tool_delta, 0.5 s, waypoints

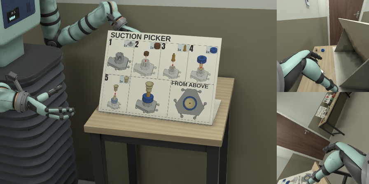R -249 635 1228, 90 -10 41, 42 40 -82, 81, tips 13 -10 103, 18 89 104, 3 90 105. L -39 674 1682, 6 80 -60, -99 -5 -16, 61, tips 13 11 103, 13 -89 104, 5 -37 63. Base. Camera 827, -2 45 89, 100 5 0

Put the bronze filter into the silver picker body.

R500500500 L493480506509501488487t500489501i500511501m500500500 B500500500
